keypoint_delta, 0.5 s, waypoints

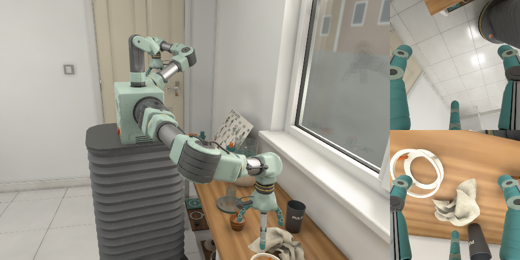R 237 610 758, 2 100 0, 17 0 99, 142, tips 0 -82 147, 71 41 146, -71 41 146. L -240 273 1726, 0 100 0, 34 0 -94, 142, tips 0 82 147, 71 -41 147, -71 -41 147. Base. Camera 740, 1 32 95, 100 -2 0

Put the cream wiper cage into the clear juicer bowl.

R509544405491500501496500500t500500499i500500500m501500500 L500500500 B500500500
